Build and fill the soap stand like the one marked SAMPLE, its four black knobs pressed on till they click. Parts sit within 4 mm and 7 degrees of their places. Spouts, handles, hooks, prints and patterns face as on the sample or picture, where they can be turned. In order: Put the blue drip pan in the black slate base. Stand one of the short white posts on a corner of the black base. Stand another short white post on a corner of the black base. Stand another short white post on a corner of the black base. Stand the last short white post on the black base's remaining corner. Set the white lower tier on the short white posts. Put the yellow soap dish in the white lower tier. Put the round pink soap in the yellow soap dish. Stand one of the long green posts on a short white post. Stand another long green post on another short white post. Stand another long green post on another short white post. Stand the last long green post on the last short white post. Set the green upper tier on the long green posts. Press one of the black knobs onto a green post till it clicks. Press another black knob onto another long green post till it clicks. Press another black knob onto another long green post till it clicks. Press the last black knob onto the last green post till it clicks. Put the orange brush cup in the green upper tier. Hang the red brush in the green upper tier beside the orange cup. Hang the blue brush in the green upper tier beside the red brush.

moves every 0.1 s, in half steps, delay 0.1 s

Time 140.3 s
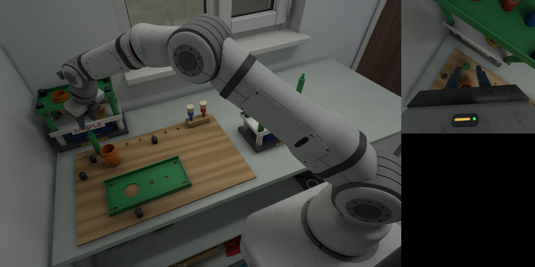C544 R396633402465592519548500588038e498550354

R494512500
R500504500
hold
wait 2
R500520500502498500500
R500540500
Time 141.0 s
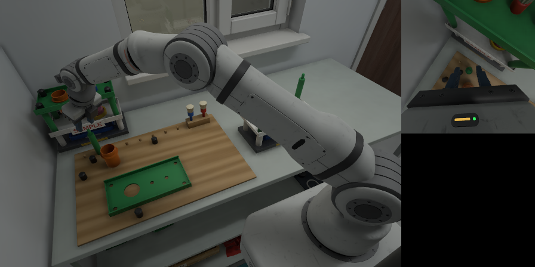C544 R394635402464592518548501588038e496553354

R502558500
R500560500
R502554500
R500542500
R500520500
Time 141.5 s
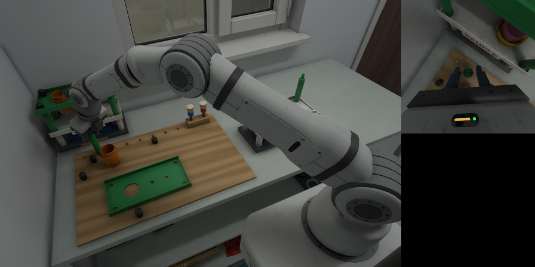C544 R394649402464591519547500588038e494558355

hold
R500498500
hold
R500500500502500500473
hold
R500500500500500500500
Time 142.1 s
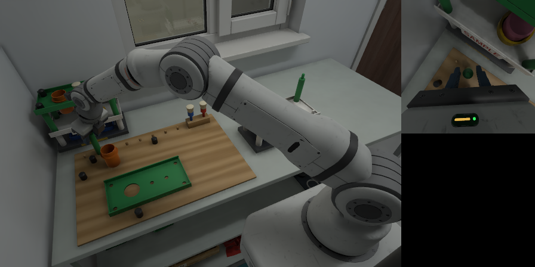C544 R395651403464591519547500588037e493560356

hold
hold
hold
R500496498
R500482498
R500462500
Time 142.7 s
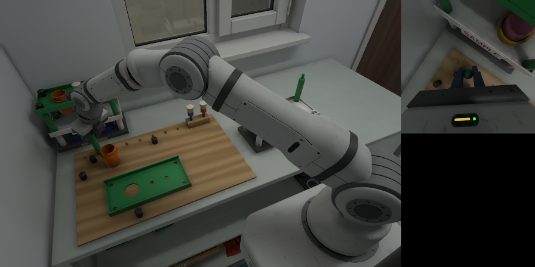C544 R395651403464591519547500588021e493560356

R504434500
R508412502
R518394503500502500500
R530388504500504500500
R548392505500506500500
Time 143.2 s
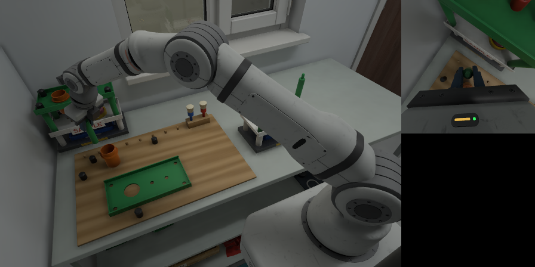C544 R395636403464591519547500588021e498551354

R564400504500506500500
R581416508500508500500
R595430511500508498500
R607448512500510498500
R613462512500512498500
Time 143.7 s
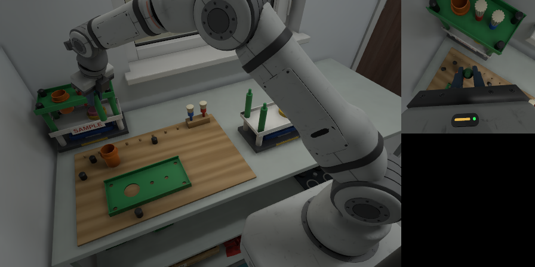C544 R413610405465591522552500585021e513531350

R617476512500512500500
R619484511500512500500
R619490511500512498500
R619492513500512498500
R619492513500512498500
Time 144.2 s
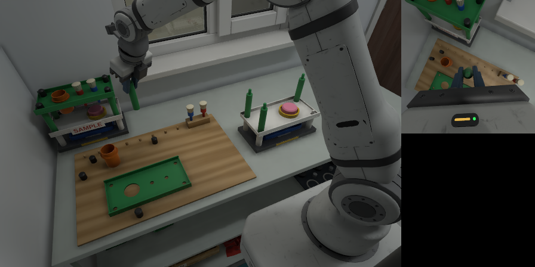C544 R440604408467591525560500580021e534516345

R621492513498512500500
R621492511500512500500
R619492511500512498500
R619492511500512498500
R619492513500512498500
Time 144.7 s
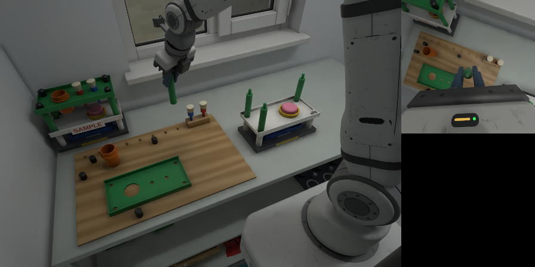C544 R473602413470591528569500573021e552508338

R621492513500512498500
R619492513500512498500
R619492513500514500500
R619492513500514500500
R619492513500512498500
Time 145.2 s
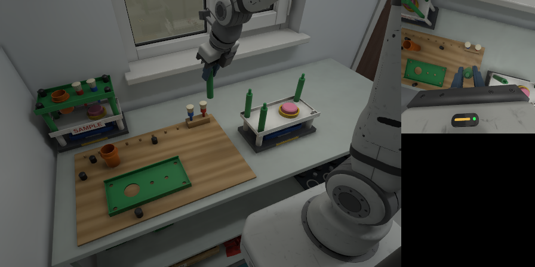C544 R504600417473591531576500565021e566504330

R619492513500512498500
R619492513500512498500
R621492511500512498500
R621492513500512498500
R619492513500512500500
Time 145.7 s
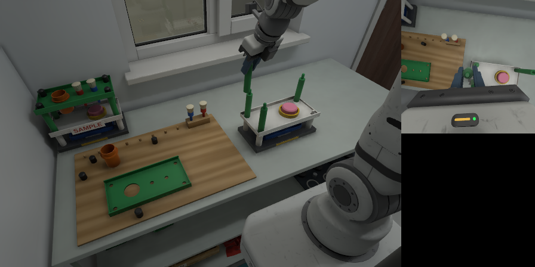C544 R534598421477591534582500557021e573503321

R619494515500512500500
R621494515500514498500
R621500515500514498500
R619508513500512498500
R617522514500512498500
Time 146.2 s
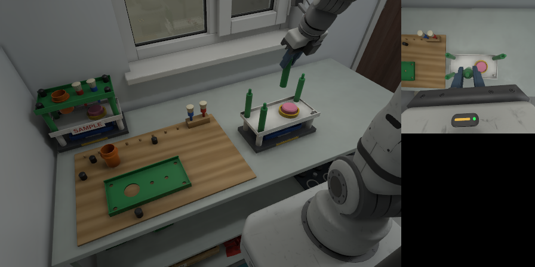C544 R564597424481591536588500547021e575503320

R613536514500512498500
R601558514500510498500
R585578511500508500500
R561592509500506500500
R538594506500504498500
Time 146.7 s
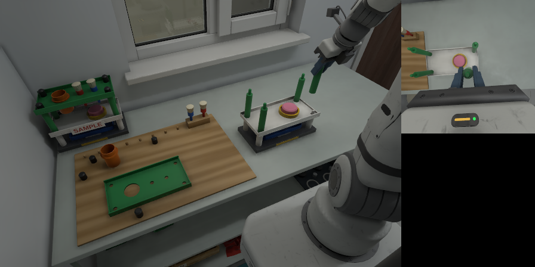C544 R591608428484591538592500539021e579504331

R518578503
R508554502
R502526500
hold
hold
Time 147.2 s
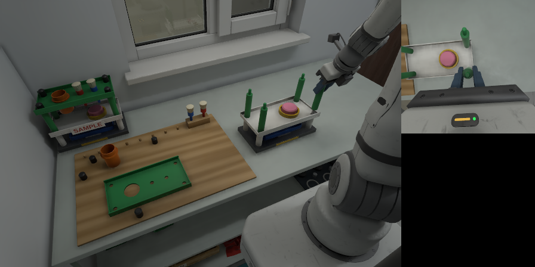C544 R596625429486591538593499538021e584507343

hold
hold
R500502500
R502506500500500502500
R502510502
R500512502
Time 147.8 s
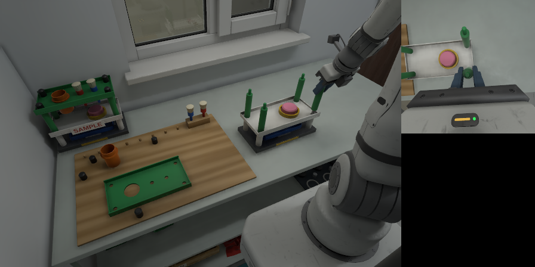C544 R596626429485591538593499538021e584507343

R500512500
R500512498
R500512498
R500512500
R500514500
